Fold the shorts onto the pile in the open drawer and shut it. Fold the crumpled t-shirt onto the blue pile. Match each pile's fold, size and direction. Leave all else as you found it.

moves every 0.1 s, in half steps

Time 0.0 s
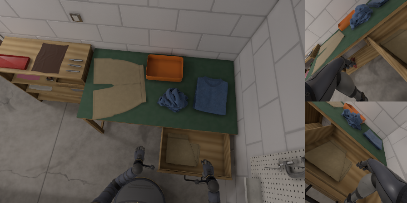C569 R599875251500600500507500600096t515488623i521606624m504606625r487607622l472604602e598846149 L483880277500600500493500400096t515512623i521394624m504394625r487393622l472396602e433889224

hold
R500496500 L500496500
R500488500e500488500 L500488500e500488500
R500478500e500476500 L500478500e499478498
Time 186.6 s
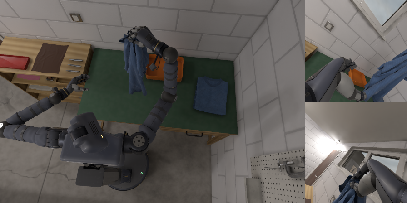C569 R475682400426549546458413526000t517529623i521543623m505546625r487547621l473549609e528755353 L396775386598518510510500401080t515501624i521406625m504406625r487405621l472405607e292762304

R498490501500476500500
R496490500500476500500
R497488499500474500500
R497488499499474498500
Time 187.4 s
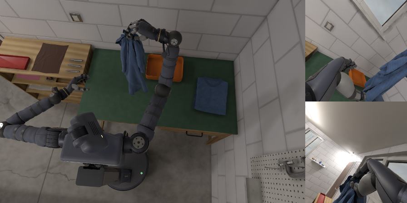C569 R474678399414550514451413508000t517529623i521543623m505546625r487547621l473549609e518744357 L396775386598518510510500401080t515501624i521406625m504406625r487405621l472405607e292762304

R496490498500478500500
R498490497502480499500
R499492498502486499500
R499494498500490500500
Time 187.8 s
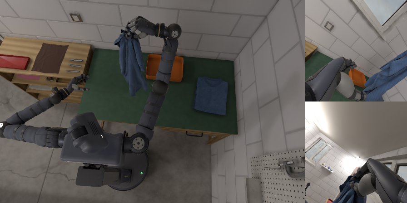C569 R473676398413550501450413500000t517529623i521544623m505546625r487547621l473549609e514737358 L396775386598518510510500401080t515501624i521406625m504406625r487405621l472405607e292762304

hold
hold
hold
hold
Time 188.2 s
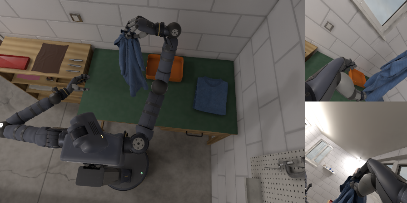C569 R473675398413550499450413499000t517529623i521544623m505546625r487547621l473549609e514735358 L396775386598518510510500401080t515501624i521406625m504406625r487405621l472405607e292762304

hold
hold
hold
hold
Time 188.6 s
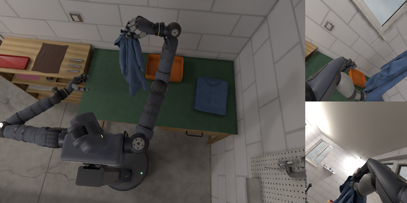C569 R473675398413550499450413499000t517529623i521544623m505546625r487547621l473549609e514735358 L396775386598518510510500401080t515501624i521406625m504406625r487405621l472405607e292762304

hold
hold
hold
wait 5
L504500507500502496500t500492500i500507500m500507500r500508500l500506502
